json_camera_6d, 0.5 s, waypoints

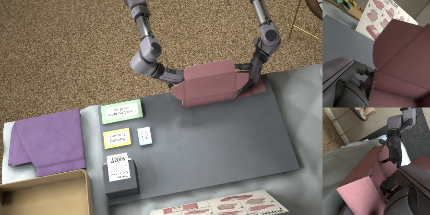R 82 -64 1709, 30 76 58, 95 -30 -9, 1, tips 14 36 122, 21 58 123, 5 46 61, -12 43 56, -28 40 51. L 287 -107 1706, -89 33 32, -21 -91 37, 94, tips 14 28 116, 27 -119 118, 5 -43 74, -11 -40 66, -27 -37 58. Base. Camera 2216, -9 -48 -87
{"right": {"position": [0.082, -0.064, 1.709], "rotation": [-0.108, -0.572, 0.813, 0.949, -0.303, -0.087], "gripper": 0.001, "thumb": [0.014, 0.036, 0.122], "index": [0.021, 0.058, 0.123], "middle": [0.005, 0.046, 0.061], "ring": [-0.012, 0.043, 0.056], "little": [-0.028, 0.040, 0.051]}, "left": {"position": [0.287, -0.107, 1.706], "rotation": [-0.415, -0.258, -0.873, -0.207, -0.907, 0.367], "gripper": 0.094, "thumb": [0.014, 0.028, 0.116], "index": [0.027, -0.119, 0.118], "middle": [0.005, -0.043, 0.074], "ring": [-0.011, -0.040, 0.066], "little": [-0.027, -0.037, 0.058]}, "base": [0.000, 0.000, 0.000]}

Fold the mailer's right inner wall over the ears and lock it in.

{"right": {"position": [0.084, -0.060, 1.722], "rotation": [-0.113, -0.576, 0.810, 0.952, -0.295, -0.077], "gripper": 0.000, "thumb": [0.016, 0.040, 0.122], "index": [0.021, 0.057, 0.122], "middle": [0.005, 0.045, 0.063], "ring": [-0.012, 0.043, 0.057], "little": [-0.028, 0.040, 0.051]}, "left": {"position": [0.284, -0.109, 1.713], "rotation": [-0.393, -0.255, -0.884, -0.206, -0.912, 0.355], "gripper": 0.079, "thumb": [0.015, 0.023, 0.118], "index": [0.027, -0.117, 0.119], "middle": [0.005, -0.043, 0.074], "ring": [-0.011, -0.040, 0.067], "little": [-0.027, -0.038, 0.060]}, "base": [0.000, 0.000, 0.000]}
